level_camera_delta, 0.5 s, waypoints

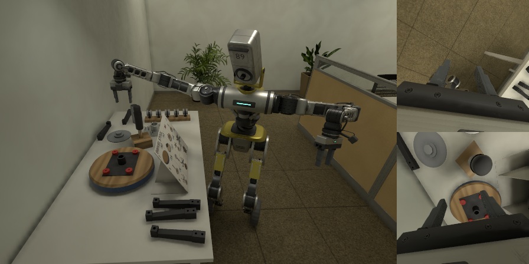R -443 493 1208, -1 100 0, 100 1 -5, 72. L 549 585 740, -9 96 -27, -92 -19 -36, 52. Base. Camera 839, 0 51 86, 100 -1 0

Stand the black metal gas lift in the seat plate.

R558490542500500500500 L500500500 B500500500
